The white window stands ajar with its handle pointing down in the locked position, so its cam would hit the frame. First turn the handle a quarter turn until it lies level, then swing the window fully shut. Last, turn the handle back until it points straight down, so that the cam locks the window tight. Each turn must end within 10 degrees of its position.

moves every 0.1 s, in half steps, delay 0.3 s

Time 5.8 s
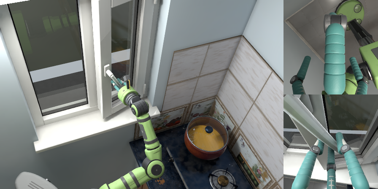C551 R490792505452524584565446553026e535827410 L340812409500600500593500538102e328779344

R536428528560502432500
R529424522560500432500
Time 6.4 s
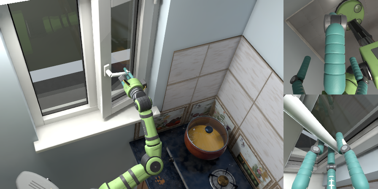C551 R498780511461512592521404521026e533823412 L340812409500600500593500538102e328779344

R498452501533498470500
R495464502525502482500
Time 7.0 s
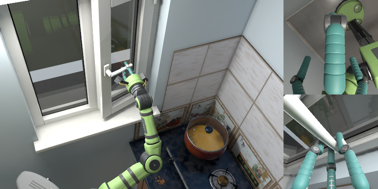C551 R499773513465503594496400502025e532821413 L341812409500600500593500538102e328779344

R475488528506520499500
R483492525505516502500
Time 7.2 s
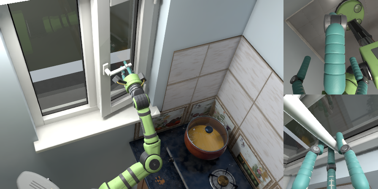C551 R498773514471503596497400502025e531821414 L341812409500600500593500538102e328779344

R486496522503512503500
R490496517503510503500
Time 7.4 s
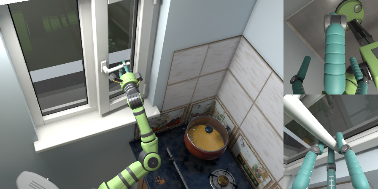C551 R495773517478503598497400502025e530819415 L340812409500600500593500538102e328779344

R491496515
R494496511504504500500
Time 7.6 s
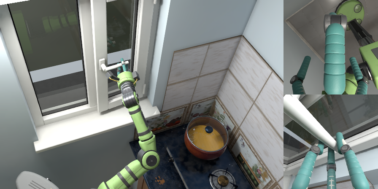C551 R494773518483502598498400502025e528818416 L340812409500600500593500538102e328779344

R494496511504504500500
R496496511
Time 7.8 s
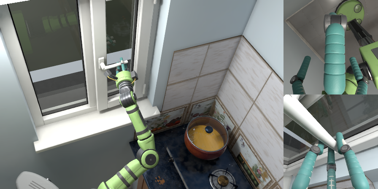C551 R494773519486502599499400502025e527817417 L340812409500600500593500538102e328779344

R495498513
R494498516
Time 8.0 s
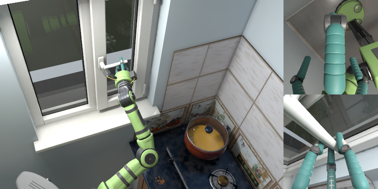C551 R493773520487502599499400502025e527817417 L340812409500600500593500538102e328779344

R493498518e493488503
R495498518502498499500
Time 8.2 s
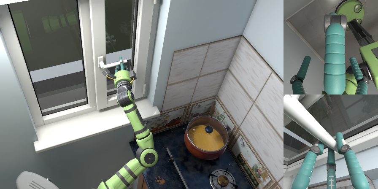C551 R493773520488501599499400501025e527817417 L340812409500600500593500538102e328779344

hold
hold
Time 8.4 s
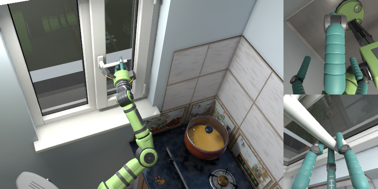C551 R493773520489501599500400501025e526816418 L340812408500600501593500538102e328779344

hold
hold
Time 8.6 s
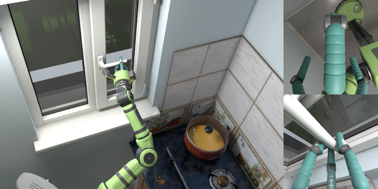C551 R493773520489501599500400501025e526816417 L341812408500600501593500538102e328779344

R495512513498498510500
R493528510491498524500
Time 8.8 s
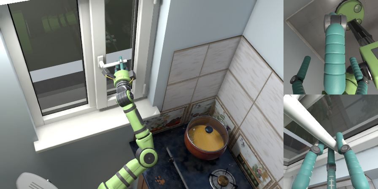C551 R493773520488501599500400501025e526816417 L341812408500600501593500538102e328779345

R486550508482498548500
R477572503470498570500
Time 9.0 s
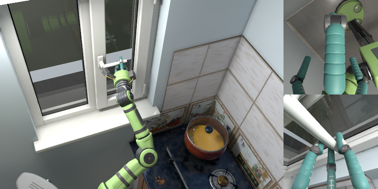C551 R493773520488501599500400501025e526816417 L341812408500600501593500538102e328779345

R467586499461498585500
R454586494457498589500
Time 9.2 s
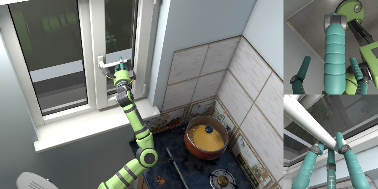C551 R492774520487501599507400502025e527817417 L341812409500600500593500538102e328779345

R442580488455498592500
R432574484455498592500
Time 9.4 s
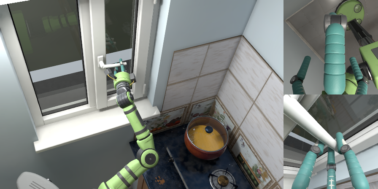C551 R491779520486506599529405510025e528819417 L341812409500600500593500538102e328779345

R424562481457496591500e499500503
R416552478457496589500
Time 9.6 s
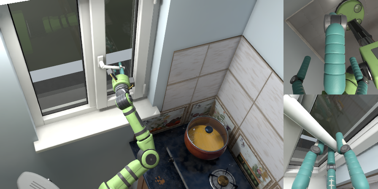C551 R489785519484512598552416519025e528820417 L341812409500600500593500538102e328779345

R411538478459496586500
R409528477460496583500
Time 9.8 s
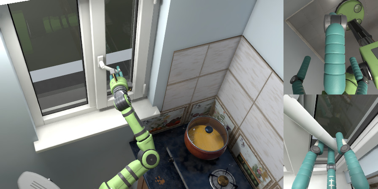C551 R485789517480518596570434526025e528821417 L342812409500600500593500538102e328779345

R411516478463496575500
R417506480468496567500
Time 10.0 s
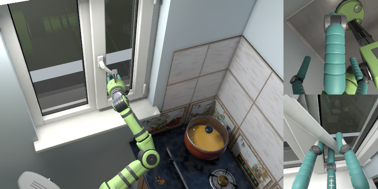C551 R480792515476522594584455532025e528820417 L342812409500600500593500538102e328779344

R427500484474496555500
R435496487480496544500
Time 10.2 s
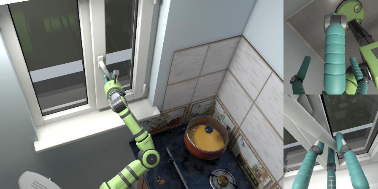C551 R476794514471524592591477535025e528820418 L342812409500600500593500538102e328779344

R444494492484496533500
R451492493487496525500
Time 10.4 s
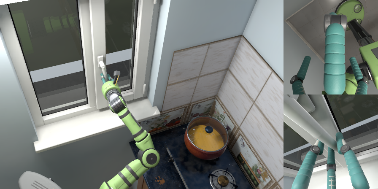C551 R472794512467525591593493536025e527820418 L342812409500600500593500538102e328779344

R462494497491496515500
R471496500496496506500
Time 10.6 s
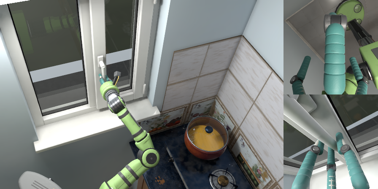C551 R470794511465526590593502536025e527820419 L342812409500600500593500538102e328779344

R483498501500496500500
R493500503502496495500
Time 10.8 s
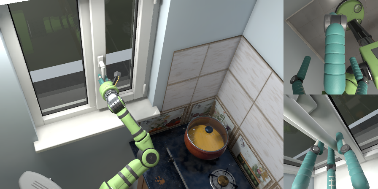C551 R470794511464526590593504536026e527820419 L343812409499600500593500538102e328779344

R495500504
hold
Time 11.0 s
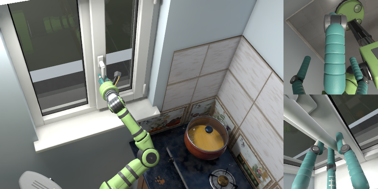C551 R470794511464526589593504537026e527820419 L342812409500600500593500538102e328779344

hold
R495500504500498500500
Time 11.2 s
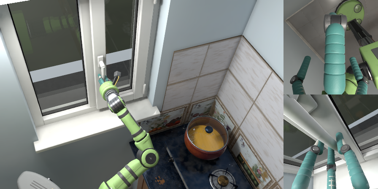C551 R470794511464526589593501537025e527821418 L341812409500600500593500538102e328779344

hold
hold
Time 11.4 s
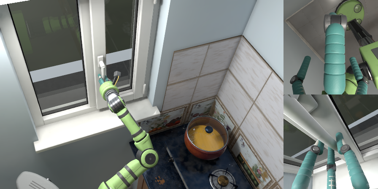C551 R470795511464526589593501537025e528821418 L341812409500600500593500538102e328779344

R496500502500498500540
R497500499501498497540
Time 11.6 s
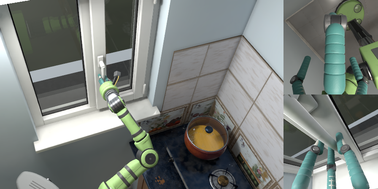C551 R470795511464526589593501537025e528821418 L341812409500600500593500538102e328779344

R499500487501498497540
R503500472501500497538
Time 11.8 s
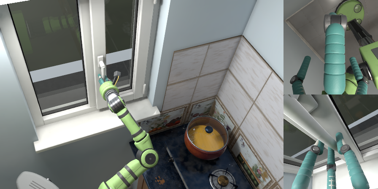C551 R470794511464526589593501537027e528821418 L341812409500600500593500538102e328779344

R515498450500500500500
R525500432
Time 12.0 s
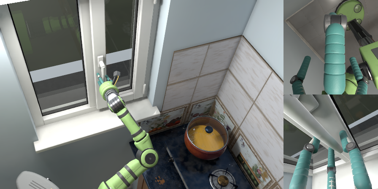C551 R469795511463527589593500538065e528821418 L340813410500600500593500538102e328779344

R535504417
R538508409
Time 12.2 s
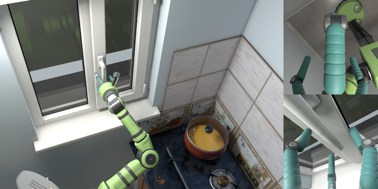C551 R470795508464527589593499538080e529822416 L340813410500600500593500538102e328779344

R538512413
R532512424
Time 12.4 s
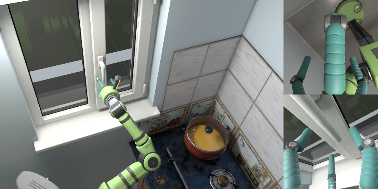C551 R473795501464526589593500538080e532825413 L340812409500600500593500538102e328779344

R524510441
R515508460
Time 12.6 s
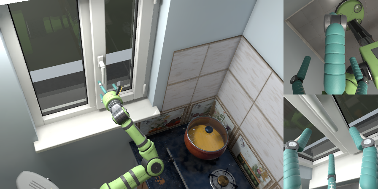C551 R476796493464526589593500538080e536829409 L340812409500600500593500538102e328779345

R508504479
hold
